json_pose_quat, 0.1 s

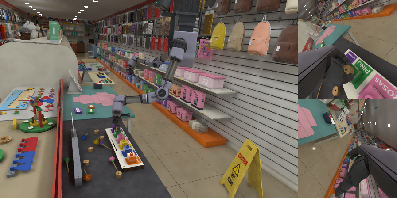R 541 -698 328, -35 -46 -82, 62 -77 16, 96, tips 15 -12 123, 26 105 124, 5 106 125, -16 106 122, -40 102 103. L 415 326 90, 0 1 -100, -27 96 1, 25, tips 15 -26 124, 22 -65 125, 5 -67 124, -12 -43 56, -28 -40 51. Base. Camera 52 1654 745, 11 -95 -28, -99 -14 8
{"right": {"position": [0.541, -0.698, 0.328], "rotation": [0.171, 0.906, 0.295, -0.250], "gripper": 0.096, "thumb": [0.015, -0.012, 0.123], "index": [0.026, 0.105, 0.124], "middle": [0.005, 0.106, 0.125], "ring": [-0.016, 0.106, 0.122], "little": [-0.040, 0.102, 0.103]}, "left": {"position": [0.415, 0.326, 0.090], "rotation": [0.002, -0.138, 0.990, 0.005], "gripper": 0.025, "thumb": [0.015, -0.026, 0.124], "index": [0.022, -0.065, 0.125], "middle": [0.005, -0.067, 0.124], "ring": [-0.012, -0.043, 0.056], "little": [-0.028, -0.040, 0.051]}, "base": [0.000, 0.000, 0.000]}

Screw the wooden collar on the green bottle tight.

{"right": {"position": [0.542, -0.698, 0.329]}, "left": {"position": [0.416, 0.327, 0.089], "rotation": [-0.001, 0.102, 0.995, 0.003], "gripper": 0.010, "thumb": [0.016, -0.049, 0.117], "index": [0.021, -0.054, 0.122], "middle": [0.005, -0.055, 0.120]}}
